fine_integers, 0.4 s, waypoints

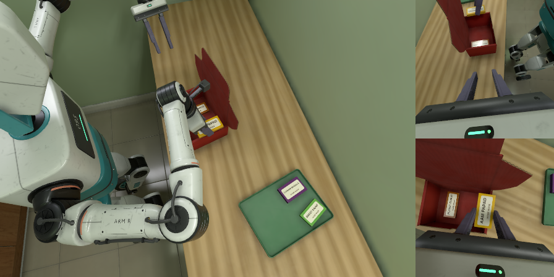R 499 -103 979, 34 -1 -94, -1 -100 0, 51. L 506 270 1035, -1 -57 -82, -100 2 0, 44. Base. Camera 353 -449 1685, 17 39 -91, 89 -46 -3
49918,-10335,97942,30887,-192,5366,5104,50578,27044,103491,18582,-18901,5861,4363,0,0,0

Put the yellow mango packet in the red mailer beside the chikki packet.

50375,-5116,97311,30932,-352,5512,4874,50571,27034,103516,18572,-18891,5872,4363,0,1,0
